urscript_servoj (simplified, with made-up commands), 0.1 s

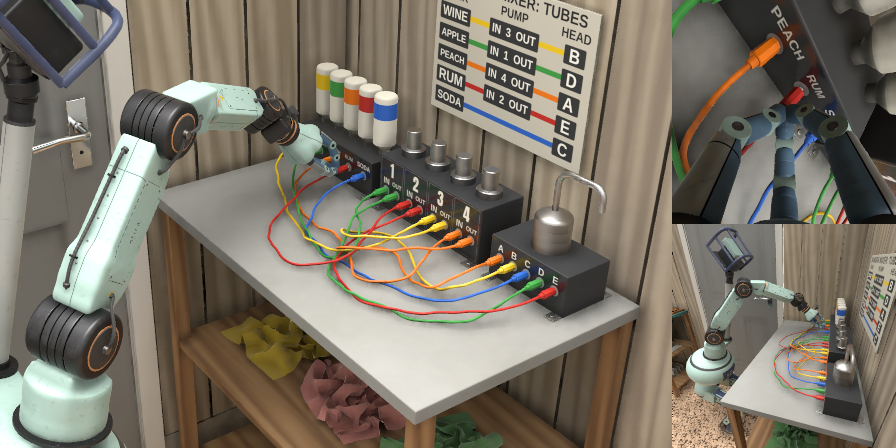R joints -29 18 81 -49 32 121, 673 244 59, 73 2 -69, 34 -88 33, 0, tips 0 -5 148, 5 5 148, -6 4 149. Torso joints 25. Base. Camera -453 -1343 975, 51 71 -48, 82 -58 1
servoj([-0.4983, 0.3194, 1.4222, -0.8514, 0.5598, 2.1048])
rq_move(255)
set_thumb([0.000, -0.005, 0.148])
set_index([0.005, 0.005, 0.148])
set_middle([-0.006, 0.004, 0.149])
set_torso([0.025])
set_base([0.000, 0.000, 0.0000])

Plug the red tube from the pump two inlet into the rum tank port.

servoj([-0.4813, 0.3260, 1.4117, -0.8145, 0.5276, 2.0886])
set_thumb([0.000, 0.005, 0.143])
set_index([-0.004, -0.002, 0.142])
set_middle([0.005, -0.004, 0.142])
set_base([0.000, 0.000, -0.0003])
